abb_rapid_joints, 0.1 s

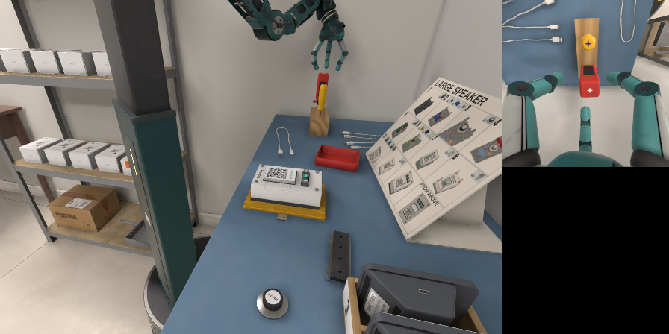R joints -2 44 74 -41 -106 -115, 603 -49 1108, 0 0 -100, -19 98 0, 75, tips 0 -46 153, 40 23 153, -40 23 153. Torso joints 834. Base. Camera -290 -746 1239, 52 71 -48, 81 -59 0
MoveAbsJ [-2.2,44.2,73.5,-41.2,-105.8,-114.6], vmax, fine, tool0;
g_MoveTo 75.3;
Set_thumb [0.0,-46.2,152.7];
Set_index [39.7,22.9,152.8];
Set_middle [-39.7,22.9,152.8];
Set_torso [833.6];
Set_base [0.0,0.0,0.0];

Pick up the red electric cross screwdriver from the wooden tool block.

MoveAbsJ [-2.2,44.1,73.8,-41.2,-105.9,-114.6], vmax, fine, tool0;
g_MoveTo 75.7;
Set_thumb [0.0,-46.0,152.7];
Set_index [40.2,22.8,152.9];
Set_middle [-40.2,22.8,152.9];
